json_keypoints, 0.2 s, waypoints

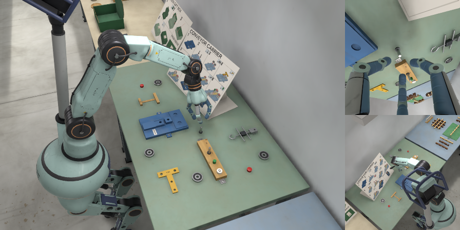R 485 -92 92, 9 -36 -93, 54 -76 35, 44, tips 0 -37 147, 24 14 147, -22 13 146. Base. Camera 45 -961 1105, 23 66 -72, 94 -33 0
{"arm": {"points": [473.9, -48.9, 203.2, 468.0, -68.0, 80.6, 502.4, -116.7, 103.2], "thumb": [0.0, -36.6, 146.8], "index": [23.7, 13.7, 146.9], "middle": [-22.2, 12.8, 146.5]}, "base": [0.0, 0.0, 0.000]}

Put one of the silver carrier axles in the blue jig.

{"arm": {"points": [481.0, -75.3, 207.4, 473.5, -80.0, 86.0, 499.0, -111.4, 92.5], "thumb": [0.0, -21.8, 143.8], "index": [9.0, 4.9, 141.8], "middle": [-9.5, 5.2, 141.5]}, "base": [-0.3, 0.3, 0.000]}
